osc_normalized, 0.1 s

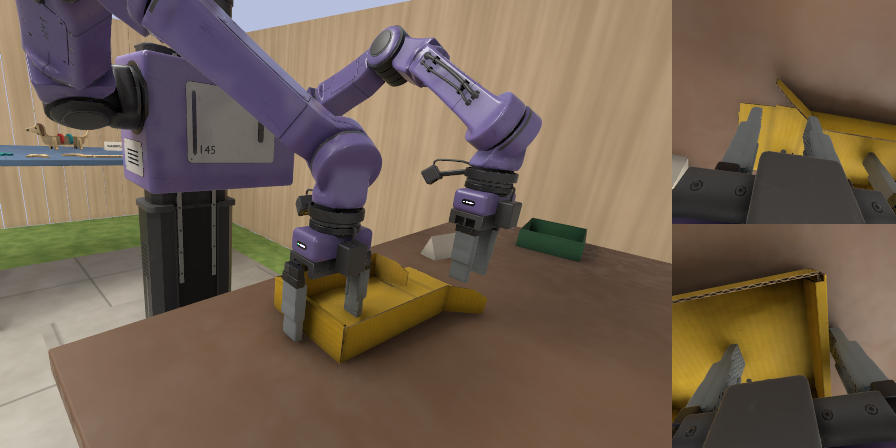R 507 -80 14, 0 -1 -100, -9 -100 1, 93. L 607 126 69, 0 0 -100, -9 -100 0, 46. Base. Camera 772 -368 254, -65 71 -27, 72 69 10

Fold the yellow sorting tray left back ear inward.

[0.000, 0.000, 0.000, 0.000, 0.000, 0.000, -1.00, 0.030, 0.023, -0.072, 0.000, 0.000, 0.000, 0.01, 0.000, 0.000, 0.000]
